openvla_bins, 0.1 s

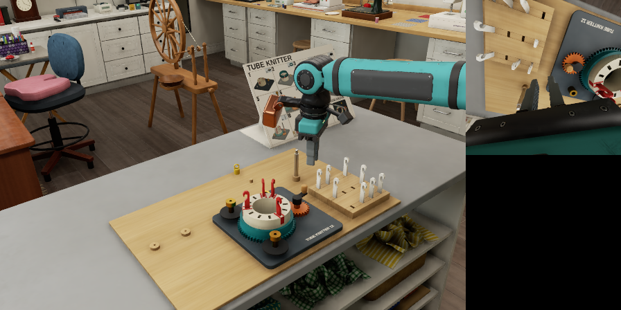R 208 8 1123, 5 89 46, -43 43 -79, 19. Camera 674, -5 -88 -46

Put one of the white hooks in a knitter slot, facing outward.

132 131 133 129 148 138 44
